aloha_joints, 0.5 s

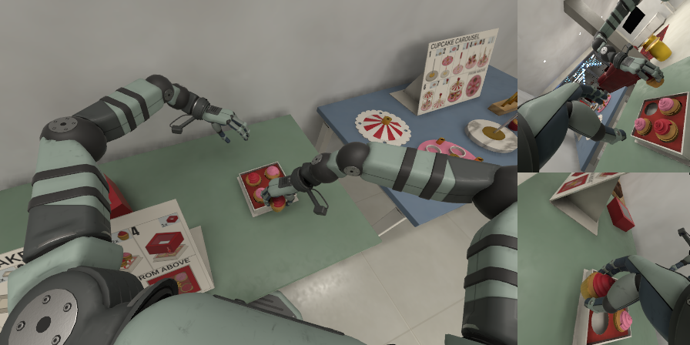R joints 98 25 72 105 38 -12 -102, 409 31 100, 0 0 -100, -11 99 0, 44, tips 12 10 105, 21 66 105, 5 67 105, -8 35 51. L joints 96 46 76 63 40 -71 -134, 542 194 200, -3 -52 -85, 6 85 -52, 62, tips 13 -2 105, 20 -77 106, 6 -77 105, -8 -34 55. Torso joints 783. Base. Head 14 55. Camera 125 19 655, 56 14 -82, 24 -97 0
[1.668, 0.809, 1.319, 1.108, 0.693, -1.246, -2.345, 0.77, 0.013, -0.002, 0.105, 0.020, -0.077, 0.106, 0.006, -0.077, 0.105, -0.008, -0.034, 0.055, 1.704, 0.433, 1.265, 1.839, 0.662, -0.209, -1.774, 0.55, 0.012, 0.010, 0.105, 0.021, 0.066, 0.105, 0.005, 0.067, 0.105, -0.008, 0.035, 0.051, 0.783, 0.000, 0.000, 0.000, 0.244, 0.958]

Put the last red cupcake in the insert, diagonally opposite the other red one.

[1.671, 0.812, 1.322, 1.113, 0.696, -1.244, -2.343, 0.78, 0.013, -0.002, 0.105, 0.020, -0.077, 0.106, 0.006, -0.078, 0.105, -0.008, -0.033, 0.055, 1.661, 0.353, 1.234, 1.550, 0.620, -0.189, -1.687, 0.36, 0.013, 0.015, 0.105, 0.020, 0.063, 0.105, 0.005, 0.064, 0.105, -0.008, 0.035, 0.052, 0.782, 0.000, 0.000, 0.000, 0.243, 0.955]
